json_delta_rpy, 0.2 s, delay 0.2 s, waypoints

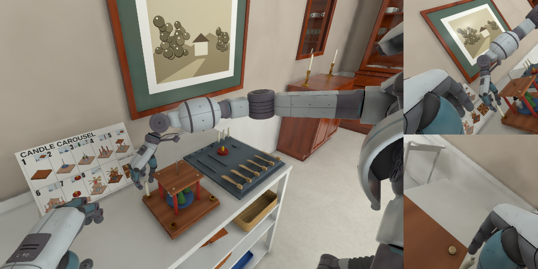R 802 319 115, 0 5 -100, 0 100 5, 15, tips 21 32 153, 23 83 155, 9 52 89. L 560 600 295, 37 -35 -86, -61 60 -51, 62, tips 22 -17 153, 30 -99 154, 6 -99 154. Camera 224 640 664, 56 -68 -47, -77 -63 -2

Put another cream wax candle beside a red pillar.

{"right": {"position": {"x": 2.3, "y": -31.4, "z": 32.3}, "rotation": {"roll": -0.7, "pitch": 0.1, "yaw": 0.0}, "thumb": {"thumb_x": 0.2, "thumb_y": -0.8, "thumb_z": 0.0}, "index": {"index_x": -0.9, "index_y": -0.3, "index_z": -0.1}, "middle": {"middle_x": 0.0, "middle_y": 1.0, "middle_z": 2.0}}, "left": {"position": {"x": 0.2, "y": -0.6, "z": 0.5}, "thumb": {"thumb_x": 0.2, "thumb_y": 0.1, "thumb_z": 0.0}, "index": {"index_x": 0.0, "index_y": -0.3, "index_z": 0.4}, "middle": {"middle_x": 0.0, "middle_y": -0.2, "middle_z": 0.0}}}
